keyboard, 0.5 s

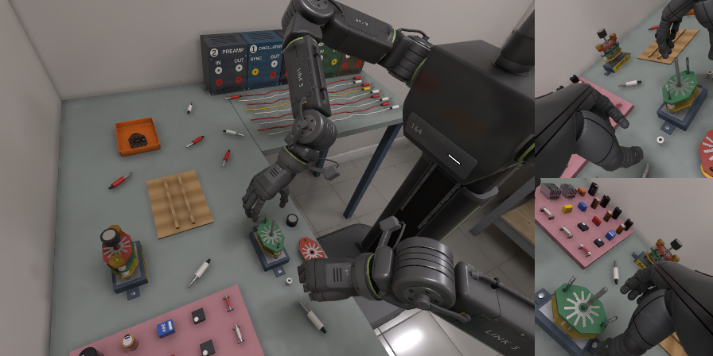R 48 494 359, 1 100 -4, -85 -2 -53, 61, tips 12 2 105, 18 76 105, 4 76 106, -11 77 102, -23 78 91. L 133 484 210, 0 96 28, 100 0 -1, 16, tips 13 -19 105, 12 -59 106, 6 -36 62, -8 -34 55, -18 -33 50. Base. Camera 619, 7 73 68, 100 -9 0

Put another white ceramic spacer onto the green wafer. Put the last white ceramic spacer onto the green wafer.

R> a19 f26 w55 q14 x1 L> a21 f47 w9 i1 x1
